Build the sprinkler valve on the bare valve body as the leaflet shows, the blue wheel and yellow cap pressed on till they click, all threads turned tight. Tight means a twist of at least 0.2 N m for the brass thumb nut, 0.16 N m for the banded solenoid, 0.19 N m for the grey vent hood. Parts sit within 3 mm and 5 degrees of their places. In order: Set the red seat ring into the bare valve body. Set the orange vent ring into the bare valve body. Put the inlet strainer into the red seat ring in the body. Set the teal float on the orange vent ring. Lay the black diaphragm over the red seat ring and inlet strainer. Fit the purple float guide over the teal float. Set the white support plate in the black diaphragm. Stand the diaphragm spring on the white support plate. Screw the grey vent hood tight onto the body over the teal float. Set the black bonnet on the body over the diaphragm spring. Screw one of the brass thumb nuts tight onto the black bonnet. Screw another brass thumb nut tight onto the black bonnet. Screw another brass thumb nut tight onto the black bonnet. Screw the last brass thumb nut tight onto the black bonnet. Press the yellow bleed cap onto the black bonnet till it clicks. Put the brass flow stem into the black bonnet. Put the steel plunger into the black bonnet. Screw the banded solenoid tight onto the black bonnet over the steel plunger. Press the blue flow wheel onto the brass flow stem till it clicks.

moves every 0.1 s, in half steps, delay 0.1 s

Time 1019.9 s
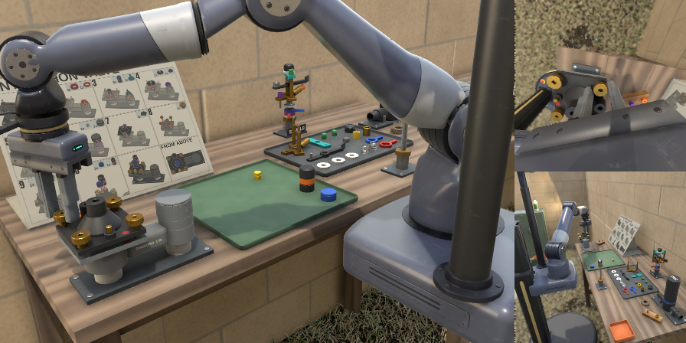C522 R423585418500600500406500535030e505508430

R502498501502390501500
R503498499501390498500
R503498499501390498500
R502498501500392500500
R502498501500390500500
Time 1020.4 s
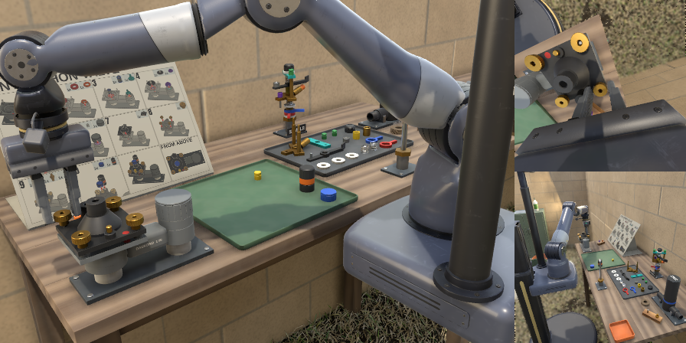C522 R423585418500600500416500445030e505508430

R502498501500390500500
R503500499500400500500
R504498502500436500500
hold
R502498501
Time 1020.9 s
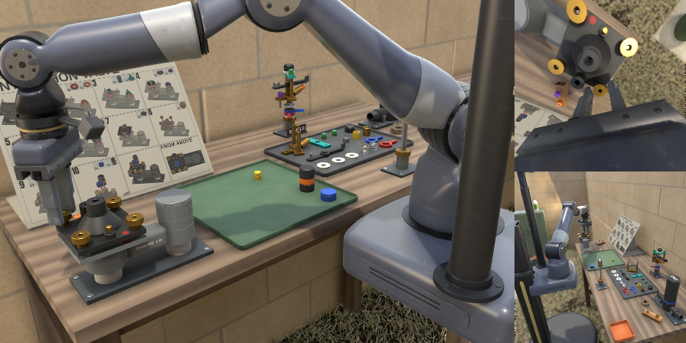C522 R423585418500600500491500400030e505508430

R502500501500500500484
hold
R502498501
hold
R503498499500508500500
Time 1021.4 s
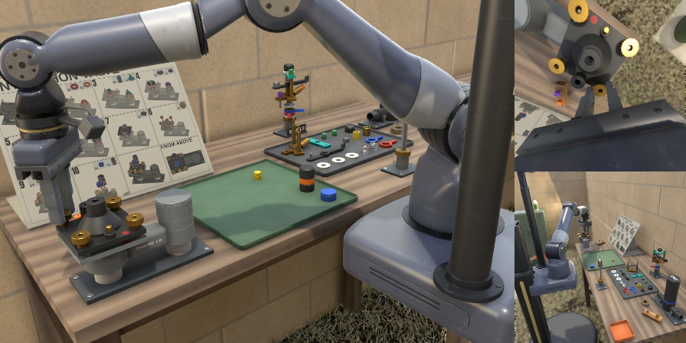C522 R423585418500600500492500400024e505508430

R503498499499546502500
R503498499499588502500
R502498501500606500500
R502498501500610500500
R502498501499612502500
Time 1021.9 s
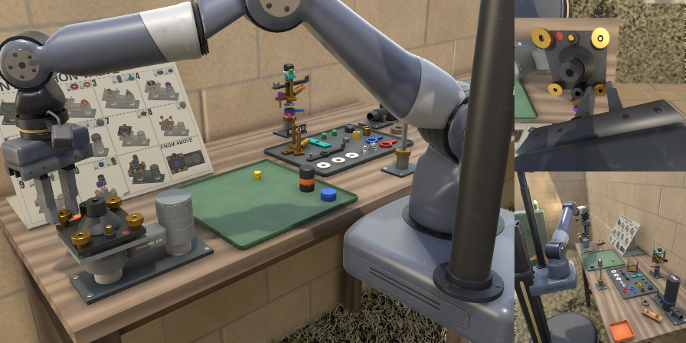C522 R423585418500600500433500426023e505508430

R502498501499610502500
R502498501499610502500
R502498501499608502500
R502498501499610502500
R504498502499610502500
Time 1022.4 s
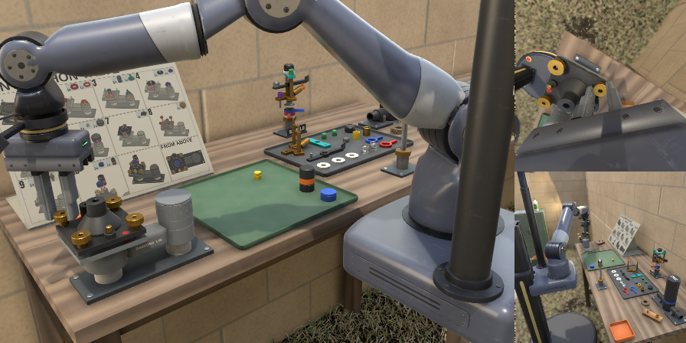C522 R423585418500600500401500511023e505508430

R504498502499608502500
R504498502499610502500
R504498500500610500500
R504498500500610500500
R504498500500608500500
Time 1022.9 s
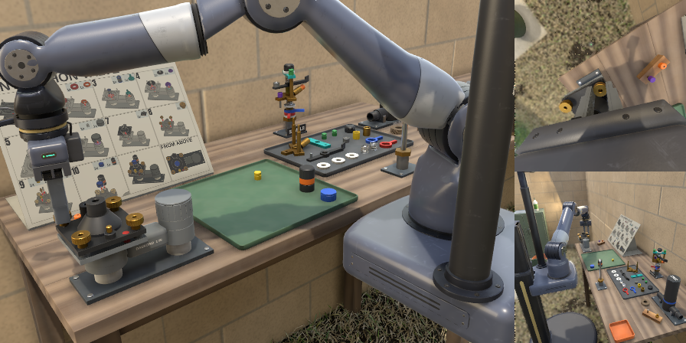C522 R423586418500600500470500595023e505508430

R504498500500608500500
R504498500500610500500
R504498500500608500500
R504498500500610500500
R504498500500610500500
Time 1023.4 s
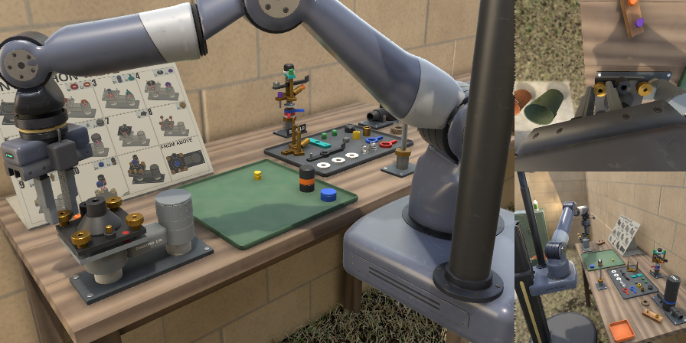C522 R423586418500600500558500581023e505508430

R504498500500610500500
R503498499499610502500
R503498499499610502500
R503498499500610500500
R503498499499612502500
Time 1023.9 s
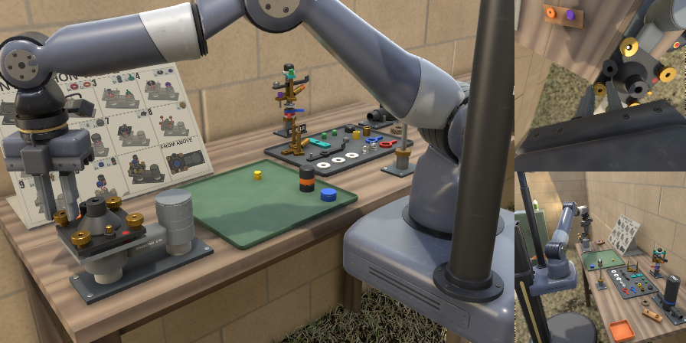C522 R423586418500600500600500491023e505508430

R503498499501610503500
R503498499500610500500
R503498499499602502500
R503498499499562502500
R503498499500522500500
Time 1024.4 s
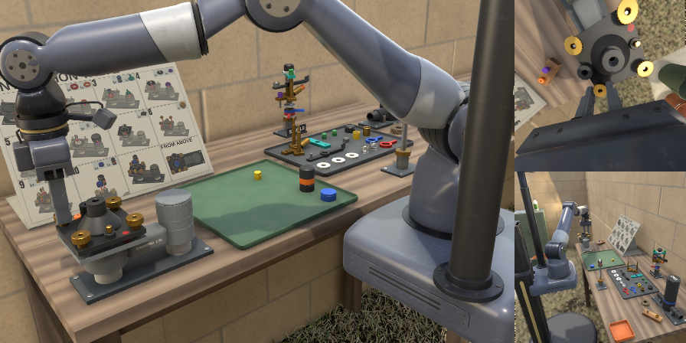C522 R423586418500600500539500408023e505508430

hold
hold
R503498499500500500510
R503498499500500500507
hold
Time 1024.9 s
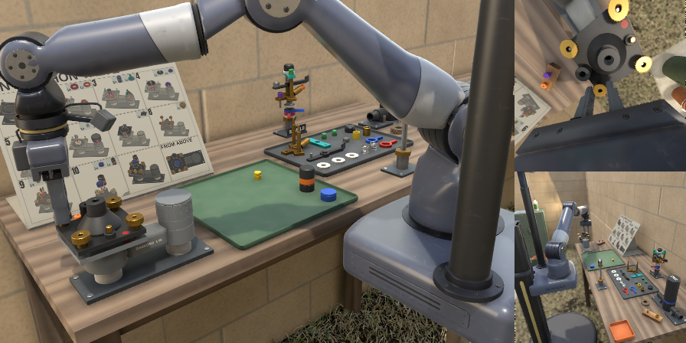C522 R423586418500600500534500406025e505508430

hold
R502498501500492500500
R502498501500454500500
R502498501500412500500
R502498501500394500500
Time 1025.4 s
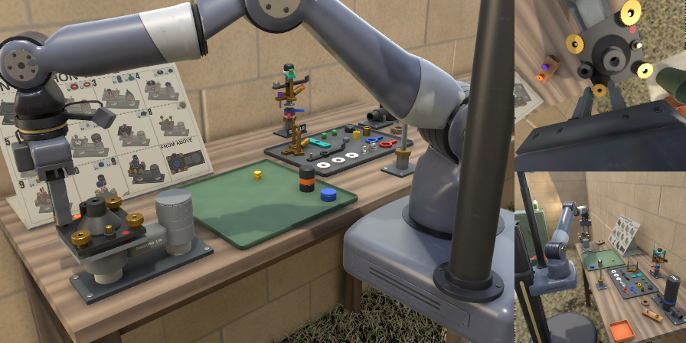C522 R423586418500600500548500412030e505508430

R502498501500390500500
R502498501500392500500
R504498502500390500500
R504498502500390500500
R502498501500390500500
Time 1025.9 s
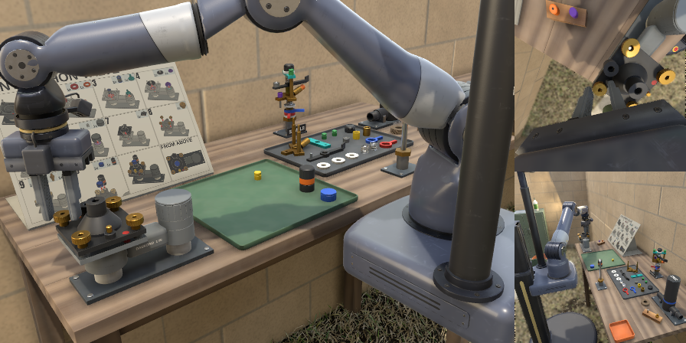C522 R423585418500600500600500496030e505508430

R500498500500390500500
R502500501501390498500
R502500501501390498500
R503498499500392500500
R503498499500390500500
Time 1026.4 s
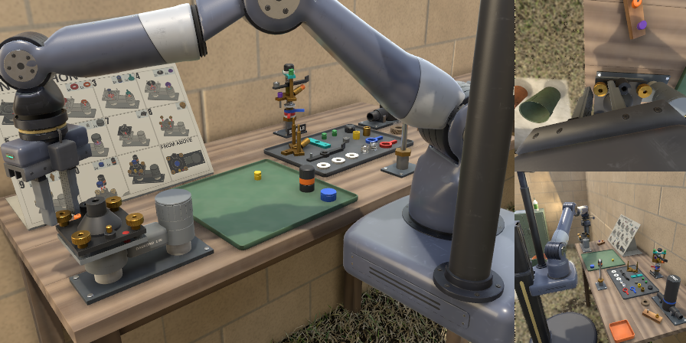C522 R423586418501600500554500584030e505508430

R502498501500390500500
R502498501500390500500
R504498502500392500500
R504498502500390500500
R502498501502390501500
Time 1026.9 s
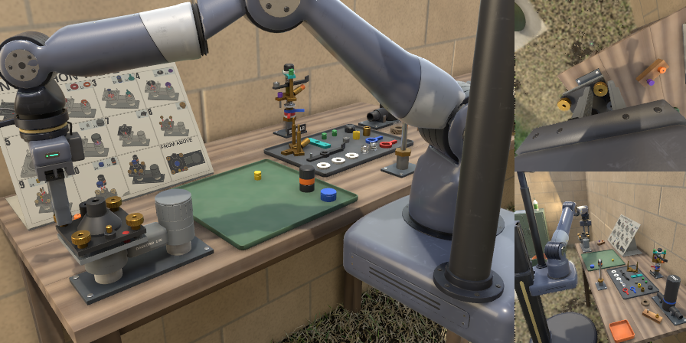C522 R423586418500600500454500589030e505508430

R502498501502392501500
R503498499501390498500
R502498501501390498500
R502498501500390500500
R502498501500390500500
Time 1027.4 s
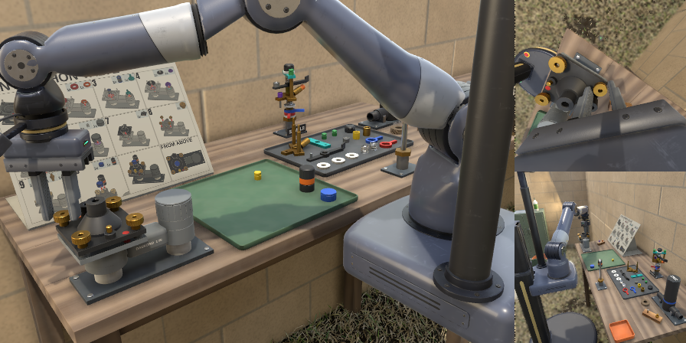C522 R423585418500600500400500504030e505508430

R502498501500390500500
R502500501500390500500
R502500501500392500500
R503498499500392500500
R503498499500396500500
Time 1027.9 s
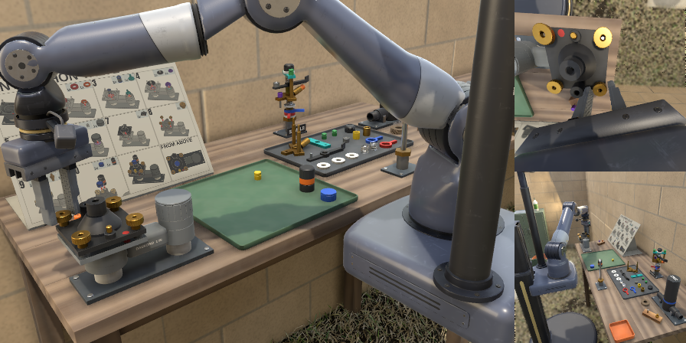C522 R423586418500600500455500411030e505508430

R502498501500436500500
hold
hold
R504498500500500500484
hold
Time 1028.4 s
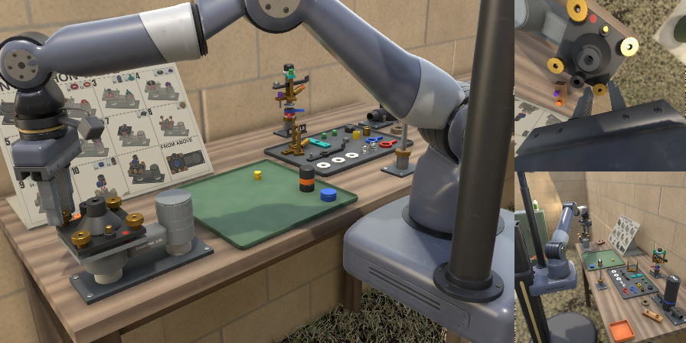C522 R423586418500600500492500400030e505508430

R502498501
hold
R502498501500508500500
R502498501499546502500
R502498501499588502500
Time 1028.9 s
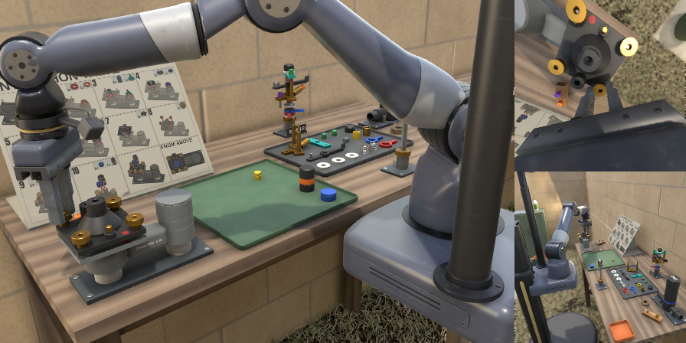C522 R423586418500600500490500400024e505508430

R502498501500606500500
R502498501500608500500
R502498501499608502500
R502498501499610502500
R502498501499612502500
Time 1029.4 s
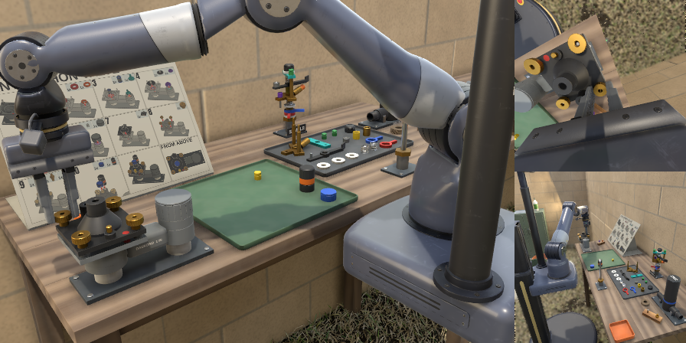C522 R423586418500600500409500459024e505508430

R502498501499610502500
R502498501499608502500
R502498501499608502500
R502498501501610503500
R502498501501610503500
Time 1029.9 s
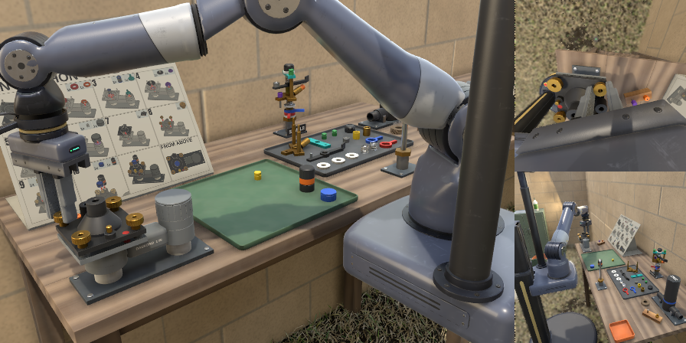C522 R423586418500600500419500559024e505508430

R503498499501610503500
R503498499500610500500
R503498499500610500500
R503498499499610502500
R503498499499608502500
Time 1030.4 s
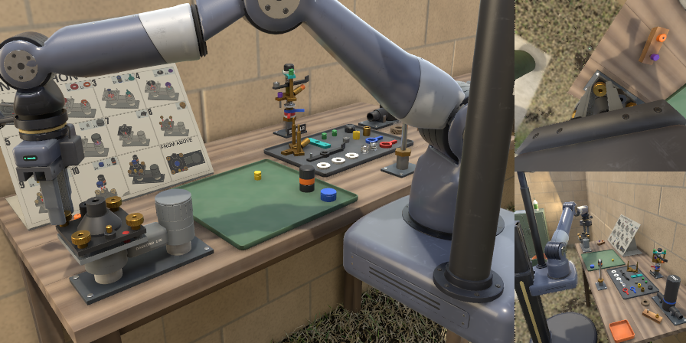C522 R423586418501600500500500600024e505508430

R503498499500608500500
R503498499500610500500
R503498499499610502500
R503498499499610502500
R503498499499610502500
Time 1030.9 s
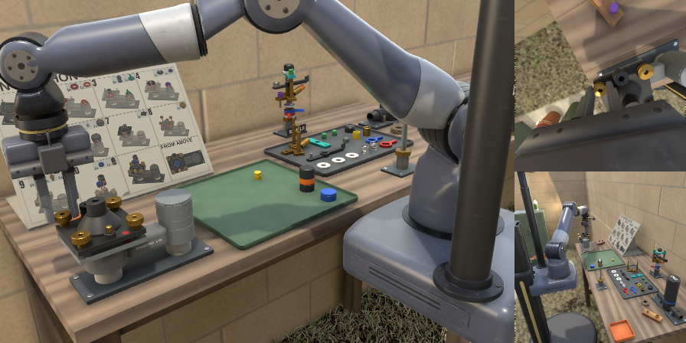C522 R423586418501600500591499542024e505508430

R503498499499612502500
R503498499499610502500
R503498499499610502500
R503498499499610502500
R503498499501610503500
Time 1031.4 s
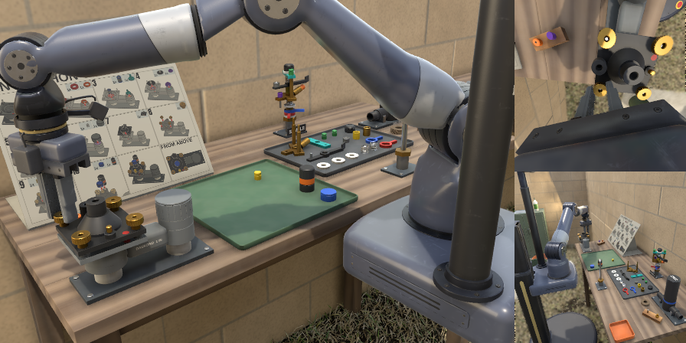C522 R423586418501600500587499451024e505508430

R501498498501602503500
R501498498501564503500
hold
hold
hold
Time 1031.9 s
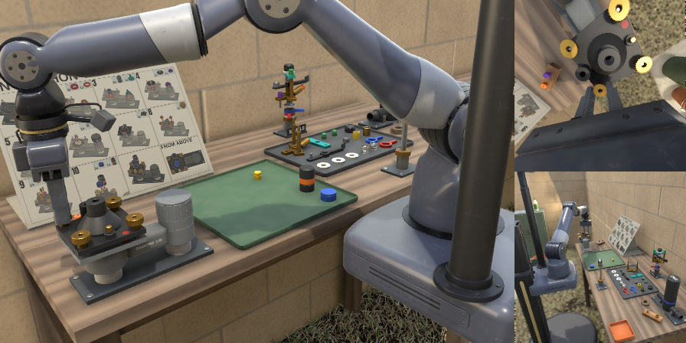C522 R423586418500600500535500406024e505508430

R501498498499500502510
R503498499499500502507
R502498501
hold
R502498501502474501500
R502498501502430501500
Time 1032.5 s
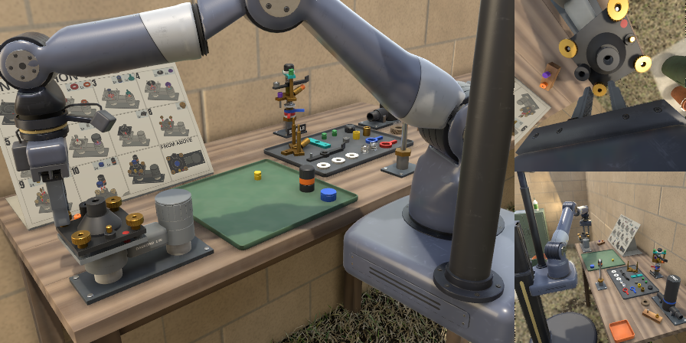C522 R423586418500600499535499406031e505508430

R502498501501400498500
R504498502501392498500
R504500502500392500500
R502498501500390500500
R502498501500388500500
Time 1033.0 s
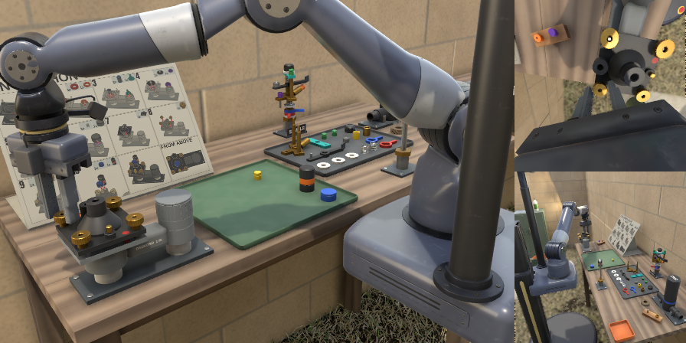C522 R423586418500600500590500456031e505508430

R503498499500390500500
R502498501501390498500
R502498501501390498500
R502500501500390500500
R504498502500390500500
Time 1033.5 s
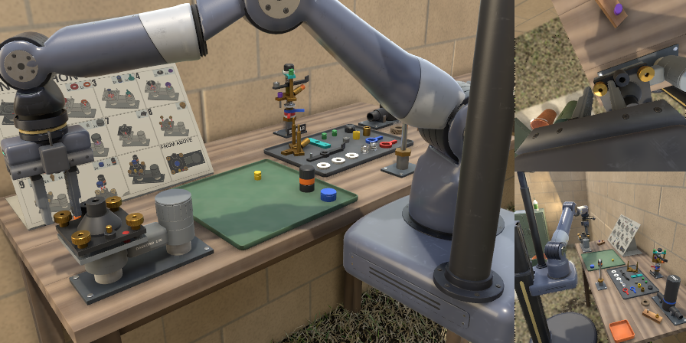C522 R423586418500600500577500564031e505508430

R504498502501390498500
R502498501501390498500
R501498498500390500500
R503498499500390500500
R504498502500392500500
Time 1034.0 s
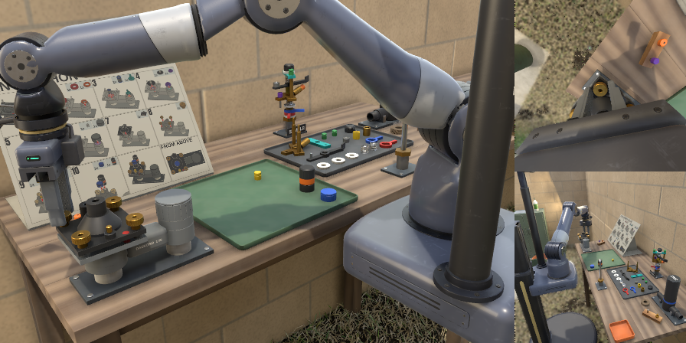C522 R423586418500600500483500599031e505508430

R502498501500390500500
R502498501500390500500
R502500501501390498500
R502498501501388498500
R502498501500390500500
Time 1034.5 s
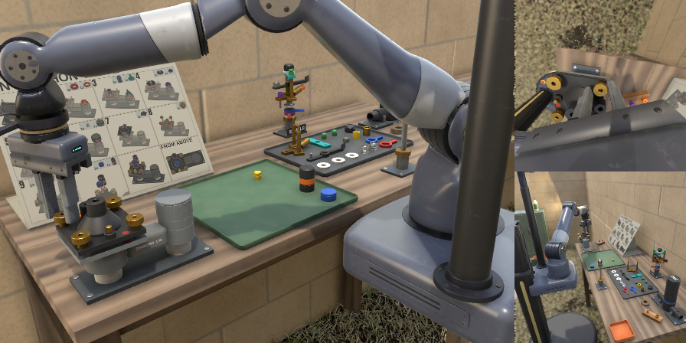C522 R423586418500600500406500535031e505508430

R503498499500392500500
R503498499500390500500
R502500501500392500500
R502498501500390500500
R502498501500390500500
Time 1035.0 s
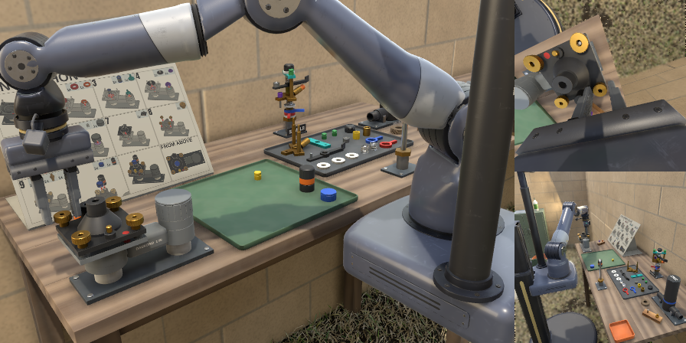C522 R423586418500600500416500445031e505508430

R502498501500392500500
R504498502500414500500
R504498502500458500500
hold
hold
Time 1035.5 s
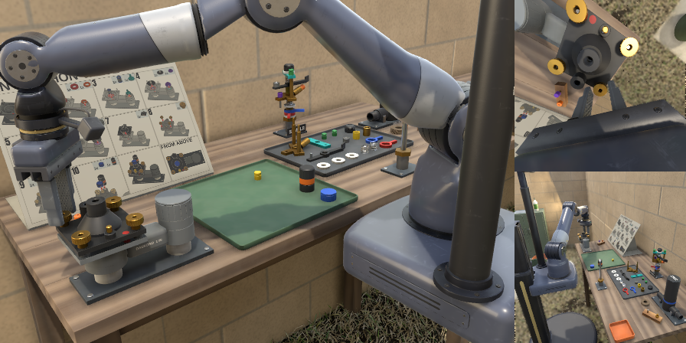C522 R423586418500600500491500400031e505508430

R503498499500500500484
hold
hold
hold
R502500501499526502500
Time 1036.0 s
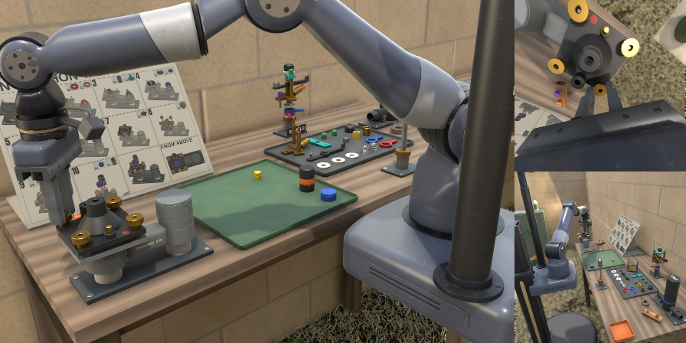C522 R423586418500600500492500400024e505508430

R502500501499570502500
R502500501500600500500
R502500501500608500500
R502500501499610502500
R502500501499608502500
